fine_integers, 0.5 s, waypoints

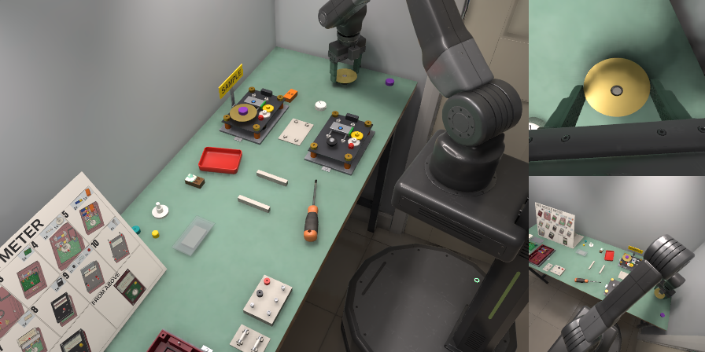R 538 -263 33, 0 0 -100, -37 -93 0, 79. Base. Camera -84 889 947, 45 -51 -73, -79 -61 -5
53818,-26308,3279,-30823,5971,80,7939,0,0,0

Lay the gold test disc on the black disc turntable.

50920,-20960,9279,-30093,8861,33,7765,-46,23,5
